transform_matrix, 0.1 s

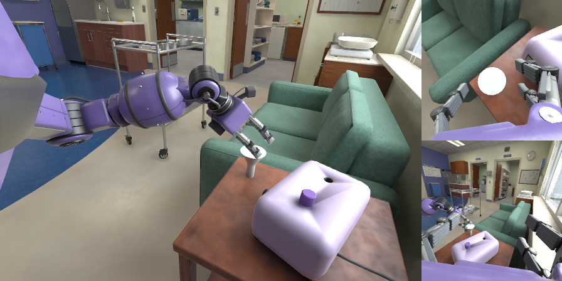R 534 -253 422, 71 70 -7, 69 -71 -15, 128. L 692 197 157, 64 -19 -75, -28 -96 1, 108. Camera 164 -116 486, 64 58 -49, 68 -73 3
right matrix: 0.155 0.690 0.707 0.534 -0.058 -0.708 0.704 -0.253 0.986 -0.150 -0.070 0.422; gripper: 0.128
left matrix: 0.718 -0.282 0.637 0.692 -0.207 -0.959 -0.191 0.197 0.665 0.006 -0.747 0.157; gripper: 0.108

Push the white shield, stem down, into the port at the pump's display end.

left matrix: 0.717 -0.265 0.644 0.695 -0.198 -0.964 -0.176 0.204 0.668 -0.002 -0.744 0.155
